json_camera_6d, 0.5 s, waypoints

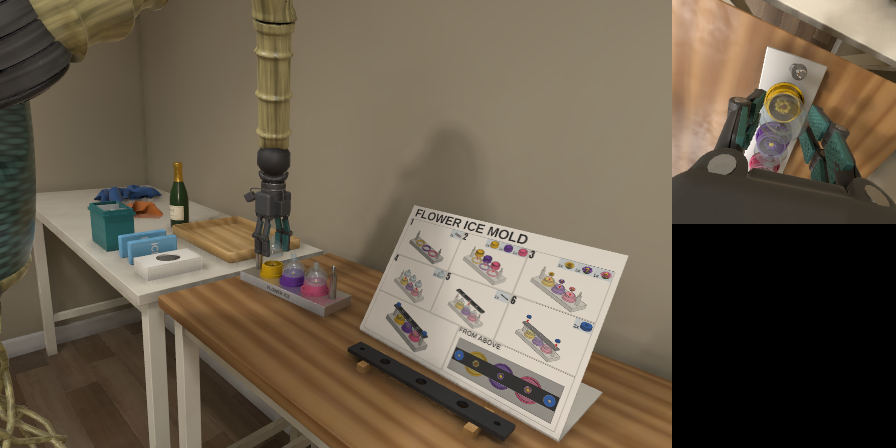R -169 59 1134, -5 97 25, 65 -16 74, 56. Base. Camera 451, 6 -97 -25
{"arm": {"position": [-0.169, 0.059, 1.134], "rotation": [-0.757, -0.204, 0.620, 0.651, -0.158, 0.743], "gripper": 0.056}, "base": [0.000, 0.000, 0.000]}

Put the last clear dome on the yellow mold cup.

{"arm": {"position": [-0.168, 0.083, 1.139], "rotation": [-0.757, -0.204, 0.620, 0.651, -0.158, 0.743], "gripper": 0.051}, "base": [0.000, 0.000, 0.000]}
